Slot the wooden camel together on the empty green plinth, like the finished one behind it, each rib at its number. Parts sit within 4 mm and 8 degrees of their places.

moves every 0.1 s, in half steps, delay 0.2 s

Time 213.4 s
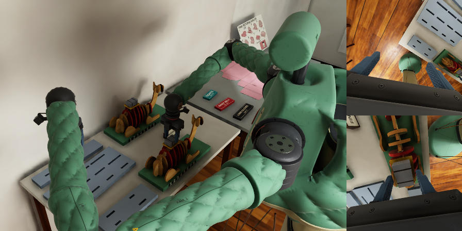C536 R505765575500600499578500437054e590685668 L419694461500600500533500595110e467656344

R503406497500500500540e491458506
R502426500500500500540e490470502
R502456500500500498540
R502480500500500498524
R502496500500500500500
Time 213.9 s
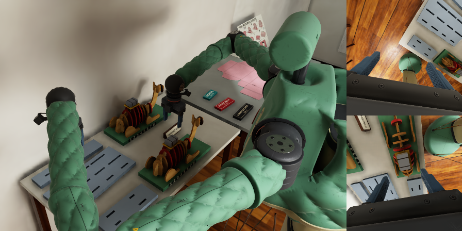C536 R506742575499600499578500437097e590676669 L419694461500600500533500595110e467656345

hold
hold
hold
hold
hold
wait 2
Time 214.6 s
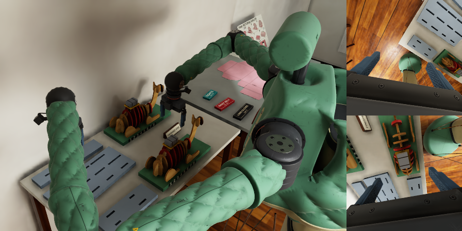C536 R506741575500600499578499437110e590676669 L419694461500600500533500595110e467656345

hold
hold
R502496500
hold
hold
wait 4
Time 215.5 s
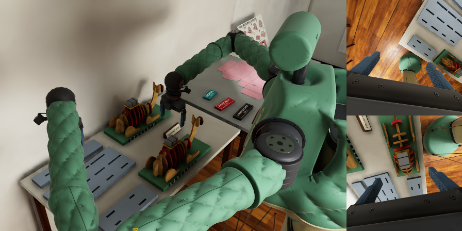C536 R506741575500600499578499437110e590676669 L419694461500600500533500595110e467656345

hold
hold
hold
hold
hold
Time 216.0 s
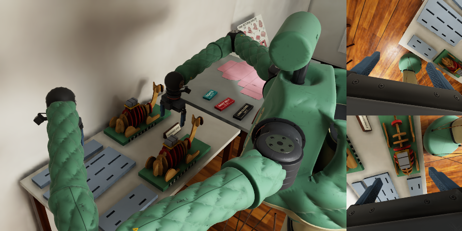C536 R506741575500600499578499437110e590676669 L419694461500600500533500595110e467656345

done
